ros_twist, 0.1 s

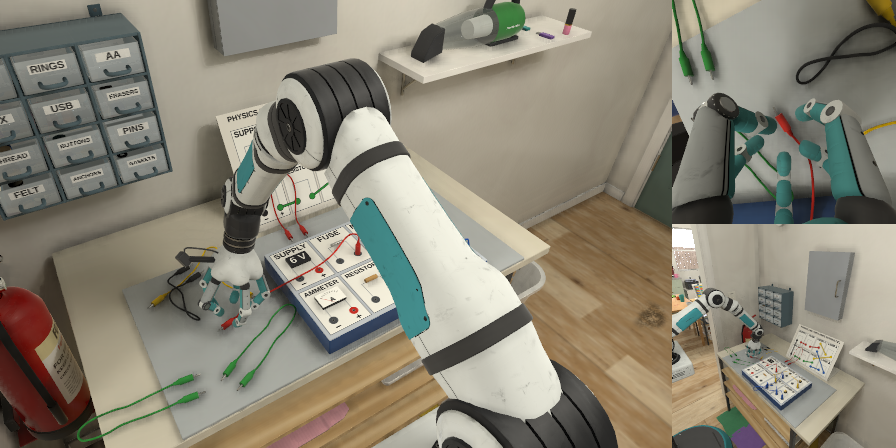R 635 87 46, -10 28 -96, 31 -91 -29, 36, tips 0 -26 133, 34 -11 147, 15 21 132, -15 21 133, -33 -11 146. Base. Camera -35 255 811, 66 -41 -63, -52 -85 1

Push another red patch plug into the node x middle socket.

twist: {linear: {x: 0.001, y: 0.007, z: -0.010}, angular: {x: 0.00, y: 0.00, z: 0.04}}
gripper: {position: 0.036}
thumb: {thumb_x: 0.000, thumb_y: 0.000, thumb_z: 0.000}
index: {index_x: 0.000, index_y: 0.000, index_z: 0.000}
middle: {middle_x: 0.000, middle_y: 0.000, middle_z: 0.000}
ring: {ring_x: 0.000, ring_y: 0.000, ring_z: 0.000}
little: {little_x: 0.000, little_y: 0.000, little_z: 0.000}
cmd_vel: {linear: {x: 0.000, y: 0.000}, angular: {z: 0.00}}
